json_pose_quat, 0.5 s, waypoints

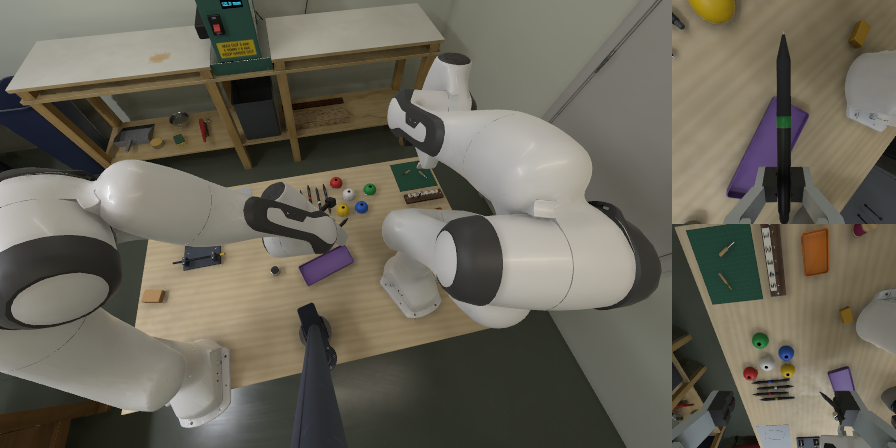R 326 -482 1101, 1 1 -100, -95 31 -1, 80. L 243 -142 941, -16 -40 -90, -77 -52 36, 9. Camera -101 -26 1695, 44 -19 -88, -40 -92 0
{"right": {"position": [0.326, -0.482, 1.101], "rotation": [0.007, -0.588, 0.809, -0.001], "gripper": 0.080}, "left": {"position": [0.243, -0.142, 0.941], "rotation": [0.220, 0.871, -0.439, 0.022], "gripper": 0.009}}

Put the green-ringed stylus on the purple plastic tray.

{"left": {"position": [0.199, -0.085, 0.875], "rotation": [0.170, 0.734, -0.636, 0.166], "gripper": 0.000}}
